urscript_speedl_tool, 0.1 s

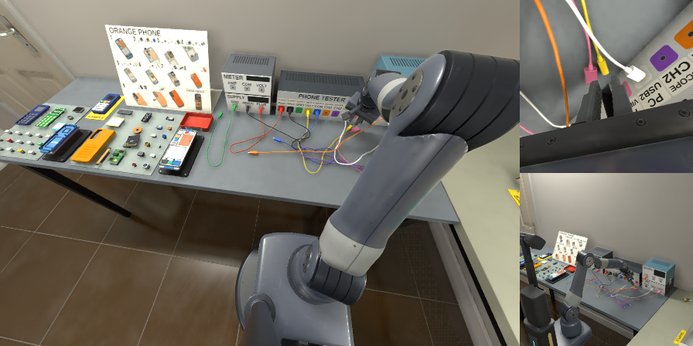R 384 476 556, 19 90 40, -73 -14 67, 16. Base. Camera 1355, 0 84 54, 100 0 0

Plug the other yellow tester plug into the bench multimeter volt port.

speedl(in_tool([0.020, -0.005, 0.071, -0.12, 0.02, 0.07]), a=5)
rq_move(217)
set_base([0.000, 0.000, 0.00])
